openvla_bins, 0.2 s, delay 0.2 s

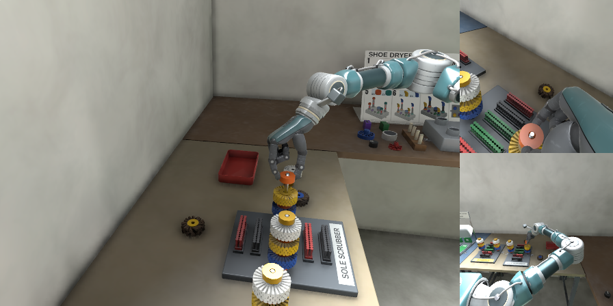R 131 48 755, 4 99 9, -100 5 -8, 18, tips 15 23 124, 15 66 125, 7 45 63, -10 42 56, -22 41 51. Base. Camera 538, 1 -89 -45

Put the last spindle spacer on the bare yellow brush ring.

128 134 131 128 128 128 7 128 128 128 128 128 128 128 128 128 128 128 128 128 128 128 128 128 128
